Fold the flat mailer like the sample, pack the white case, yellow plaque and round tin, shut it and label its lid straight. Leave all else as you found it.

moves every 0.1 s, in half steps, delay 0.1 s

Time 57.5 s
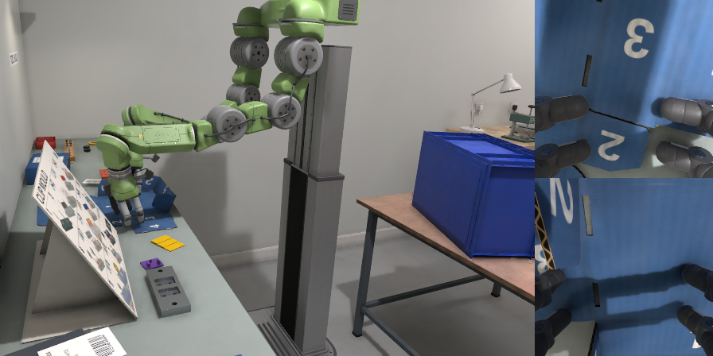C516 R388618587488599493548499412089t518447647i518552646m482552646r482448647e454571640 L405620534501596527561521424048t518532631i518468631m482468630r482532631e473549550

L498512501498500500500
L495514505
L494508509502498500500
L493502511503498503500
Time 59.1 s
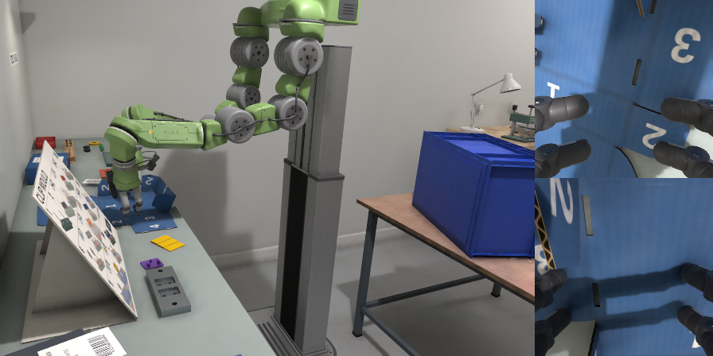C516 R388618587488599493547499412087t518449647i518552647m482552646r482448647e454571640 L401610540484591539557540428048t518532631i518468631m482468630r482530631e479550551

L491482520513502515500
Rt500503500 L496484509
L503486488501498494500
L512502466494498484500
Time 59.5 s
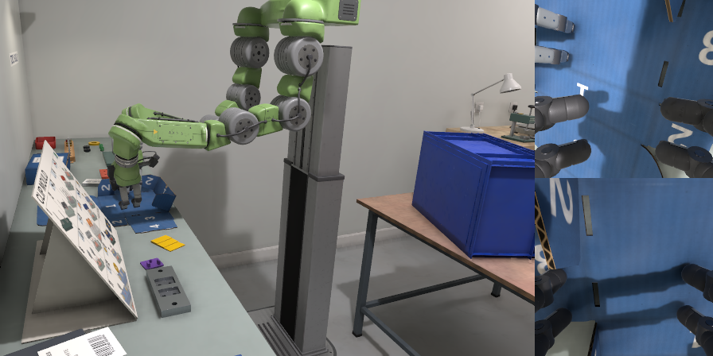C516 R388618587488599492547499412087t518449647i518552647m482552646r482448647e454571640 L400606543479587544554548431048t518532631i518468631m482468630r482532631e481550551

L523532448489500479500
Rt500502500 L524542452490502483500
L512522474
L504506493497500497500
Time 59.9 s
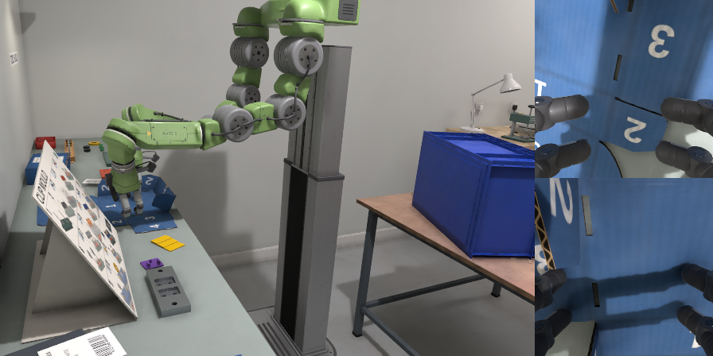C516 R388618587488599492547499412087t518448646i518552646m482552646r482448647e454571640 L404612534489591539558538428048t518532631i518468631m482468630r482532631e478549548

hold
L500500502
L498508500497500497500
Ri500504501 L498522500490502489500
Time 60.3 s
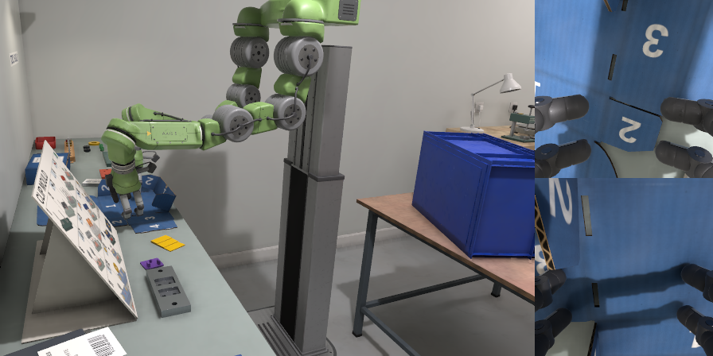C516 R388618587488599492547499412087t518448646i518552647m482552646r482448647e454571640 L404612534490592537559536428048t518532631i518468631m482468630r482532631e477549548

Rt500502501 L500532498485502484500
L500534498483500484500
L500534500486500488500
L500528502
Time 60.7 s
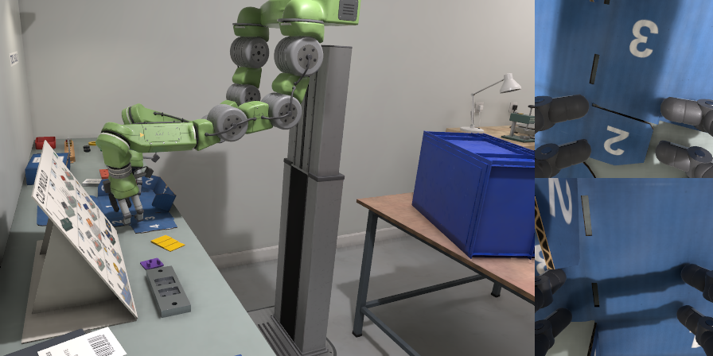C516 R388618587488599492547499412087t518448647i518552647m482552646r482448647e454571640 L405619534500596528561522424048t518532631i518468631m482468630r482532631e473549550

L497516505
L496508509502500500500
L493502513503500503500
L493502513503500503500
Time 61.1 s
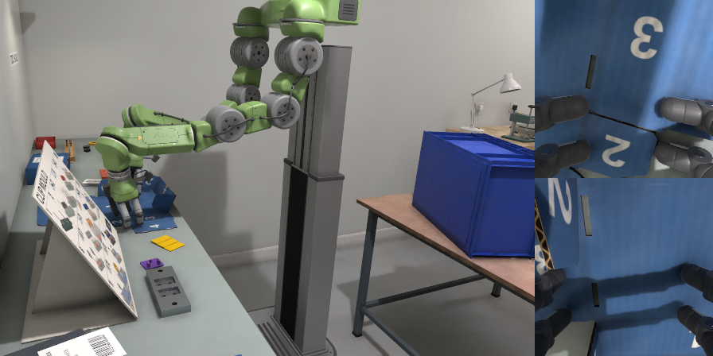C516 R388618587488599492547499412087t518448647i518552647m482552646r482448647e454571640 L404621535500596528561522424048t518532631i518468631m482468630r482533630e473550550

L496500509505500503500
L499500506507500504500
Rt501502500 L499496504511500507500r500496500
L500490502510500511500r500495500
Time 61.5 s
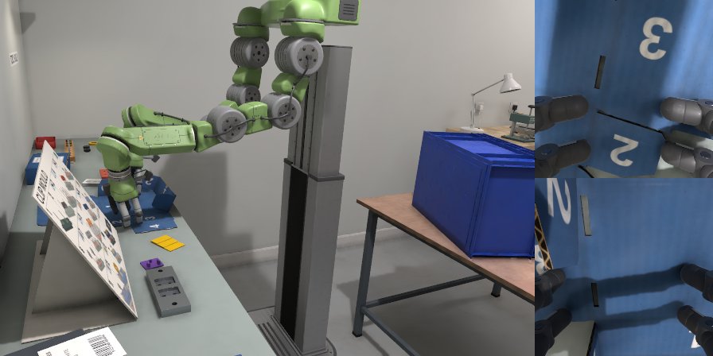C516 R388618587488599492547499412087t518448647i518551647m482552646r482448647e454571640 L403620536497595531560527425048t518532631i518468631m482468630r482536631e474550550

Ri500505501 L499480504509498513500r500494500
L496470507508498510500r500493499
L493466513506498510500r500491499
L489466520506500510500r500490499
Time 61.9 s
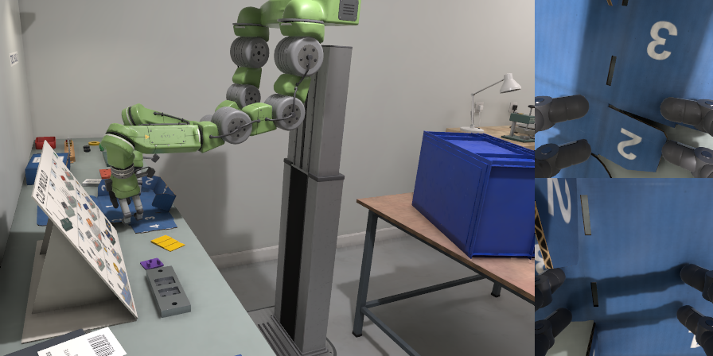C516 R388618586488599492548499412087t519448647i518551647m482552646r482448647e454571640 L403615537489593535559535427048t518532631i518468631m482468630r482537632e477550550

Rt500503500i500506501 L488468526509500513500r500489498
L487474530513502513500r500488498
L486482532515502514500r500488498
Ri500507500 L484488531515504516500r500490500
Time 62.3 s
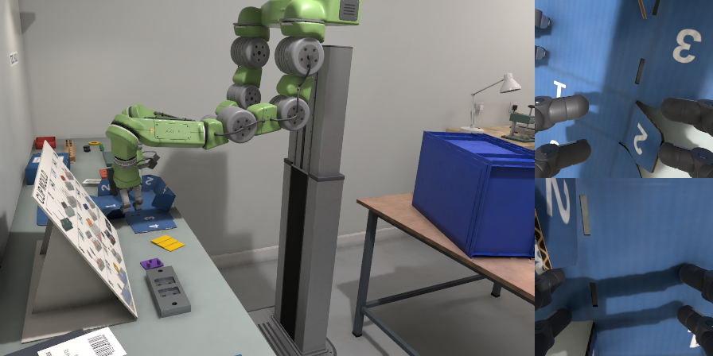C516 R388618586488599492547499412087t519448646i518551647m482552646r482448647e454571640 L401608541481589541555544429048t518532631i518468631m482468630r482528627e480550551

Rt500503500 L492490517510502509500r500496502
L502490492501500494500r500501504
Ri500506501 L514504468494498484500r500503504
L522532450490500481500r500505502
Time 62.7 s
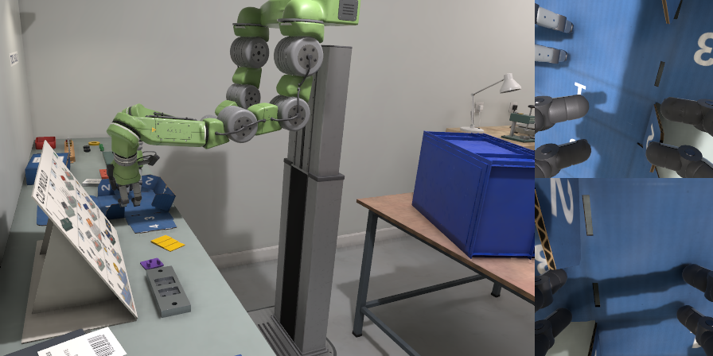C516 R388618587488599493547499412087t519449646i518553646m482552646r482448647e454571640 L401607541482589542556544430048t518532631i518468631m482468630r482526631e480549551

Rt500501501 L523540454492502484500r500506500
Rt499500501i500505501 L512522474
hold
hold
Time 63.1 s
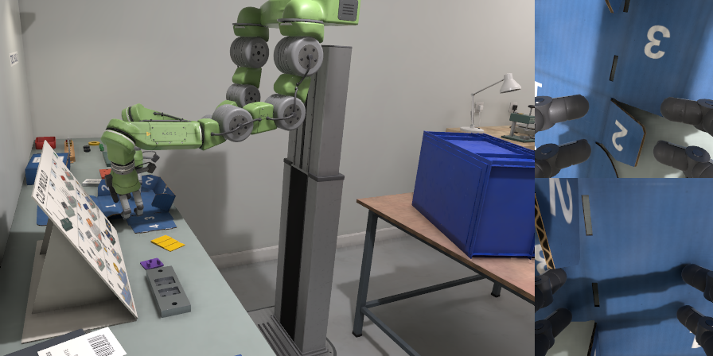C516 R388618587488599493547499412087t518449647i518552646m482552646r482448647e454571640 L404612534489591539558538428048t518532631i518468631m482468630r482531631e478549548

Ri500506501 Lr500501500
hold
L498500500
hold
L498500500
